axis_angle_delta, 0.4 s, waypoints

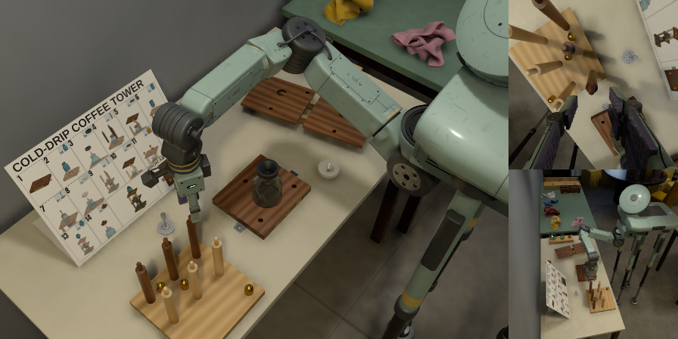R 555 363 222, -1 0 -100, 87 -49 -1, 44. Base. Camera 41 770 1156, 40 -48 -78, -76 -65 0

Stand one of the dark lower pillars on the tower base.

position: 0.2 0.9 -0.5; rotation: -0.38 0.54 -0.75 0.5
base: 0.0 0.0 0.0
